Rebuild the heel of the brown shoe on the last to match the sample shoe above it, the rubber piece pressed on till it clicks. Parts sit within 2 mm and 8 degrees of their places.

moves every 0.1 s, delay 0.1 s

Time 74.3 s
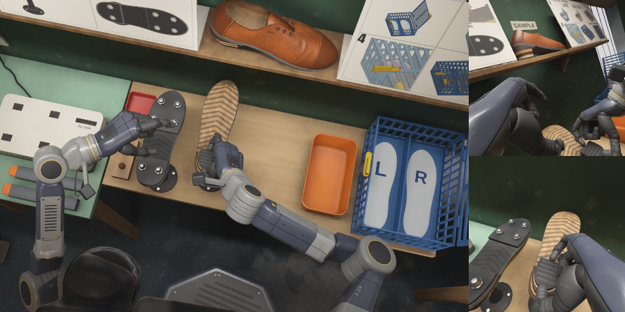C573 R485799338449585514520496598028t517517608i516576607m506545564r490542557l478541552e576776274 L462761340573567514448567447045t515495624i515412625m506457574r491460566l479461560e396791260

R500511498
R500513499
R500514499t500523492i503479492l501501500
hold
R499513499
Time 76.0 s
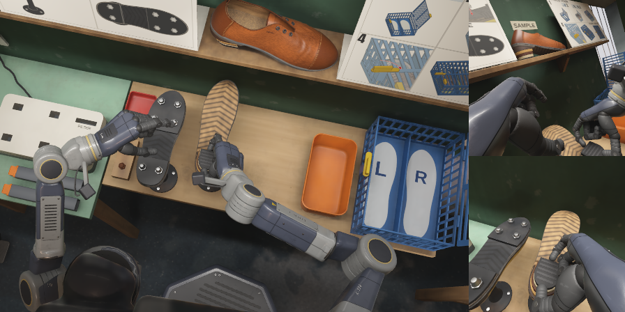C573 R485799338450585513521497598027t518518608i516577608m506545563r490543556l478542551e576775274 L462761340573567514448567447045t515495624i515412625m506457574r491460566l479461560e396791260

Rt500497501i500503500
R500494499t499495503i499505503
R501489499t499492510i499511514m500499505r500498503l501498502
R501480498t498486514i499516516m500500506r500499503l500499503
R503473497499500500500t498479512i500520510m500500506r500498507l501498505e502484509
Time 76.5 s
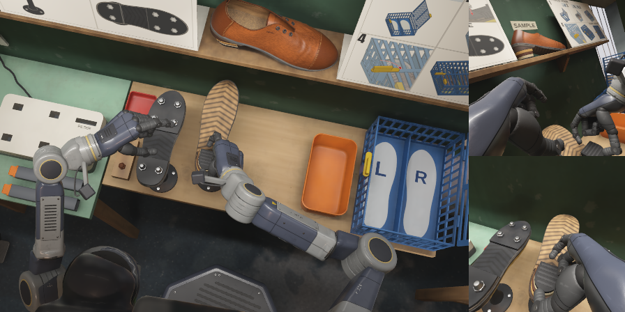C573 R485795338449585514520496598039t517511615i515587619m506544566r490542558l479541552e576774275 L462761340573567514448567447045t515495624i515412625m506457574r491460566l479461560e396791260

R511466495498499499500t499481506m500500506r500500504l500499503e508480508
R519463492497499499500i500509499m500499505r500500504e514480504
R527464487497499499500t500494498r500500502l500500502e519483498
R530469482497499499500m500500502r500500502e522486493
R526479475499499500500t499498499r500500502e521495487
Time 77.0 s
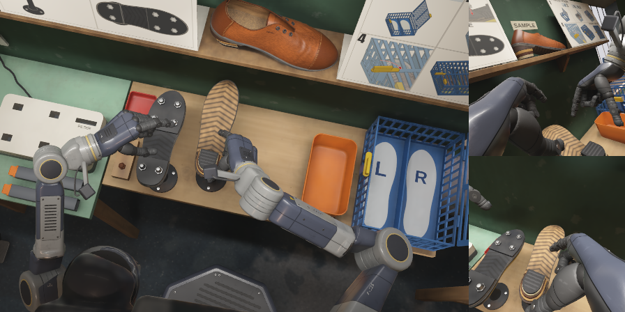C573 R494777334450586510519500598070t516489623i515606624m506543574r490541564l478540557e581765277 L462761340573567514448567447045t515495624i515412625m506457574r491460566l479461560e396791260

R518489471502500501500r500499501l500500502e518504484
R511495474503501501500r500499501
R507498481503501501500r500499501
R504499490l501499501
hold
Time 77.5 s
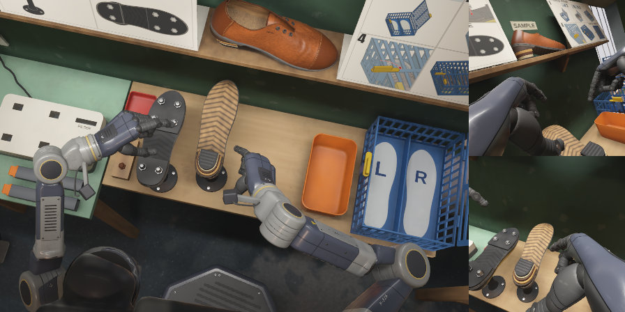C573 R502772322449585513520497598072t515488623i515606624m506543574r490540566l478540559e590766270 L462761340573567514448567447045t515495624i515412625m506457574r491460566l479461560e396791260

hold
hold
hold
hold
hold
